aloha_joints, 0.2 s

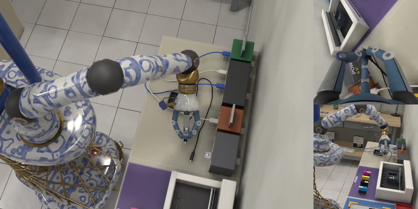R joints -19 52 33 86 -69 90 -38, 541 164 95, 29 -72 -63, -25 58 -77, 4, tips 0 -7 142, 11 3 144, -11 3 144. Torso joints 507. Base. Camera 679 -269 1303, -21 37 -90, 91 41 -4
[-0.330, 0.910, 0.572, 1.493, -1.203, 1.574, -0.659, 0.03, 0.000, -0.007, 0.142, 0.011, 0.003, 0.144, -0.011, 0.003, 0.144, 0.507, 0.000, 0.000, 0.000]

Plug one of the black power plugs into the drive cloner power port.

[-0.313, 0.798, 0.610, 1.609, -1.242, 1.512, -0.745, 0.00, 0.000, -0.005, 0.141, -0.002, 0.000, 0.137, 0.002, 0.001, 0.138, 0.507, 0.000, 0.000, 0.000]
